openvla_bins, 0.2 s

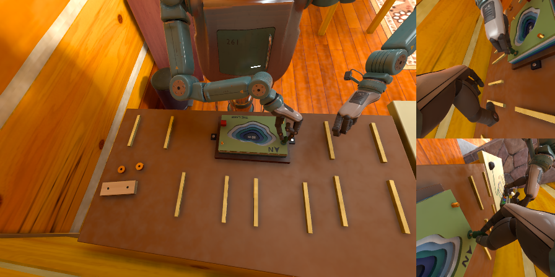R 284 -5 673, 8 85 51, 98 3 -19, 3, tips 17 33 124, 16 58 126, 6 45 63. L 441 -19 607, 16 80 58, 81 -44 39, 28, tips 16 -17 107, 16 -76 107, 6 -43 74. Base. Camera 722, -12 -45 -89

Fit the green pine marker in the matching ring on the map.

128 129 129 128 128 128 0 128 128 128 128 128 128 128 128 128 128 128 128 128 128 128 74 128 128 128 128 128 128 128 128 128 128 128 128
